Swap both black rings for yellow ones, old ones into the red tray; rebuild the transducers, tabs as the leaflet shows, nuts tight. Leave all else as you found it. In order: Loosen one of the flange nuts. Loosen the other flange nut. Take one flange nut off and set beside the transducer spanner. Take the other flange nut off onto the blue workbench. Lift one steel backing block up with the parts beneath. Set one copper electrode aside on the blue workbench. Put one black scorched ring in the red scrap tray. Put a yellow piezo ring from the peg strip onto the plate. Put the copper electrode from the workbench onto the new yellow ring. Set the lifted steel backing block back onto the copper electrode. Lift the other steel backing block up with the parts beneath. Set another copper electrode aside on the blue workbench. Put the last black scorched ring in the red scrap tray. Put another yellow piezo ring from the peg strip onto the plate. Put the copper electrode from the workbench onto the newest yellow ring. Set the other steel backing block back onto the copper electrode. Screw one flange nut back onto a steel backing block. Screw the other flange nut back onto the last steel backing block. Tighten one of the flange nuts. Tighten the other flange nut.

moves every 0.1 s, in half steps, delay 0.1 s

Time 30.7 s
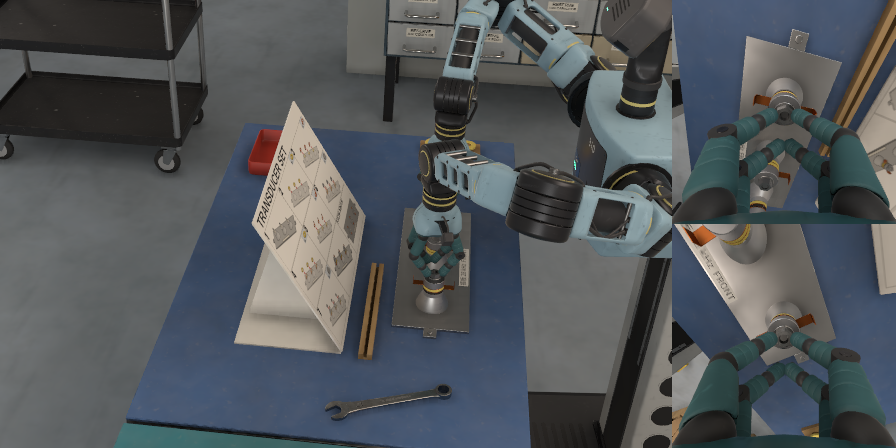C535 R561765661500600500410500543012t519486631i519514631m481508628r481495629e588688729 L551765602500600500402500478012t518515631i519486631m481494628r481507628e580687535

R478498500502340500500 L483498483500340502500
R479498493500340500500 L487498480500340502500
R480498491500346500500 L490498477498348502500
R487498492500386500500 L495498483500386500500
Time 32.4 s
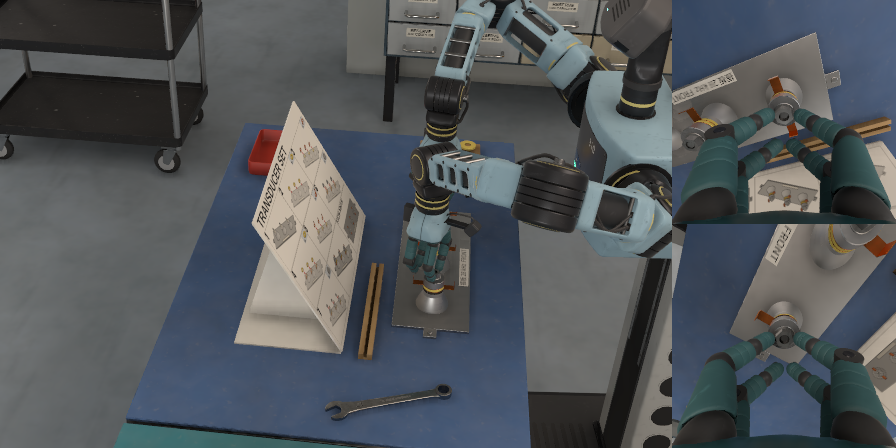C535 R557765661500600500406500466021t519482631i519519631m481511629r481491629e587689729 L548765600500600500447500415020t518519631i519482631m481491628r481511629e582684536

R526498498500660500500t500499500m500507502r500491502e511474492 L522498513500658500500m500493502r500506502
R525498492500660500500e508470487 L524498508500660500500m500493502r500506502
R524498488500660500500e505468481 L527498504500660500500m500494502r500505501
R522500484500660500500e502468475 L526500498500660500500m500496501
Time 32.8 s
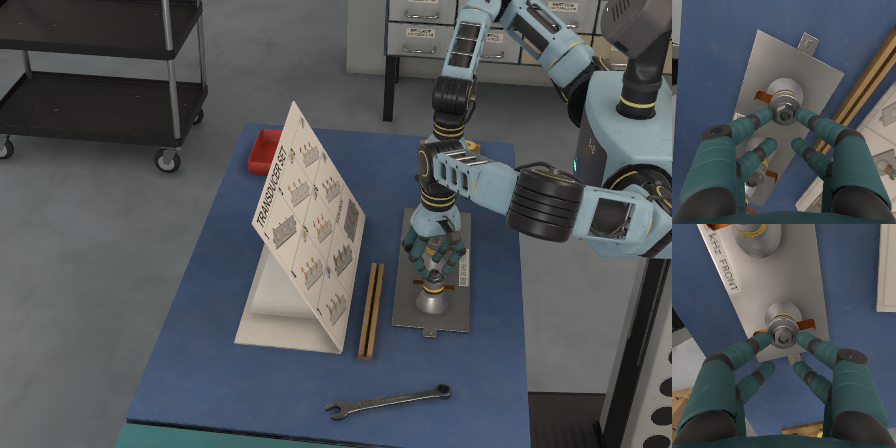C535 R561765661500600500417500555025t519480631i519521632m481519631r481481631e589684727 L551765602500600500400500492023t518520631i519480631m481483630r481518631e580688535

R517498481500660500500m500501500r500499500e496478478 L527500494500660500500m500497501
R513500478500660500500e492486477 L522500488500660500500
R508498476500660500500e487498482 L522498484500660498500
R502500475500660500500e485500480 L517498481500660498500r500501501
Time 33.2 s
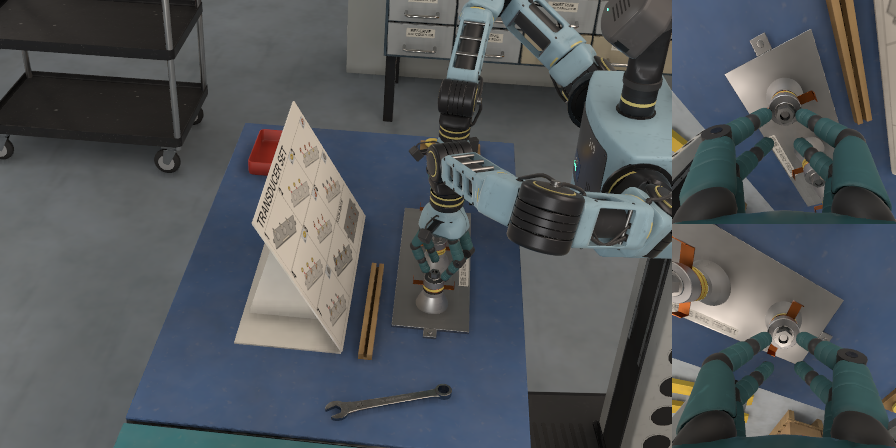C535 R563765658500600500475500597025t519480631i519521632m481520631r481480631e589681725 L555765601500600500421500561023t518520631i519480631m481481631r481519631e581690532

R498500476498660500500e486496476 L513498478500660498500
R492500477498660500500e485500480 L508500476502660500500
R489498480500660502500e481510485 L504500475502660500500
R485498482500660500500e478522491 L498500476502660500500
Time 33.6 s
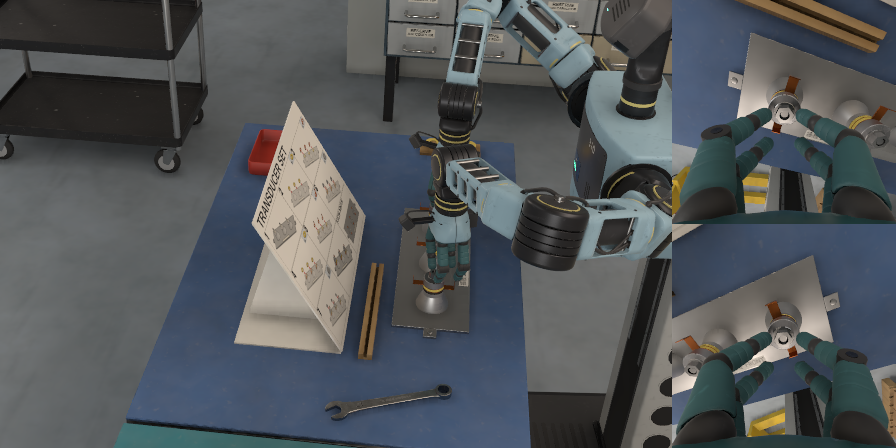C535 R562765655500600500555500583025t519480631i519521632m481520631r481480631e587680721 L556765598500600500492500600023t518520631i519480631m481480631r481520631e582693528

R482498487500660500500e479526495 L494500477500660500500
R479500493500662500500e484524499 L489500480500660500500
R477500498500654500500e488520500 L485500484500652500500
R484500499500614500500e492512501 L488498490500614500500
